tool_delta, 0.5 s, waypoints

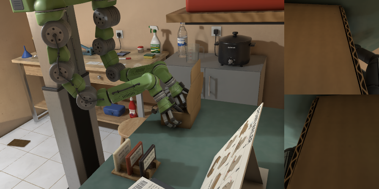R 119 658 1081, 50 77 -39, 49 12 86, 5, tips 18 -11 129, 18 10 126, -18 10 128, -18 -11 129. L 198 654 1275, 58 80 -14, 35 -9 93, 16, tips 19 18 129, 18 -14 128, -18 -14 128, -18 17 130. Base. Camera 672, -4 41 91, 100 9 0

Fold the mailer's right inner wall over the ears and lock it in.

R505500506501498500495t500512492i500488493m500482489r500519487 L514501493511518502506t500500500i500496502m500496502r500502500 B500500500
